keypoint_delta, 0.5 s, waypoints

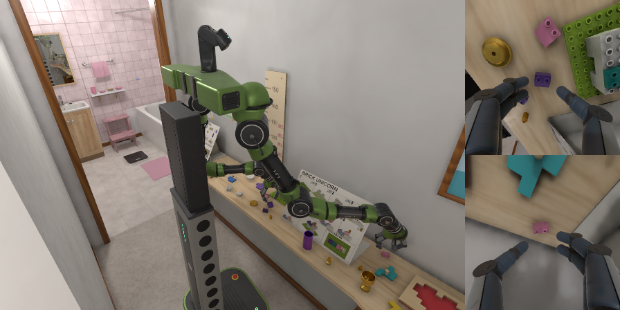R 662 968 854, 8 97 24, -94 -1 35, 44, tips 0 -31 146, 12 30 147, -12 30 147. L 177 976 1251, -1 100 0, 98 1 21, 44, tips 0 31 146, 12 -30 147, -12 -30 147. Base. Camera 1893, -2 47 88, 100 5 0

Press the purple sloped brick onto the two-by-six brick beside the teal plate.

R500500500496500502504500498i500500500m500500500 L498538500498500499507501502t500500500i500500500m500501500 B500500500
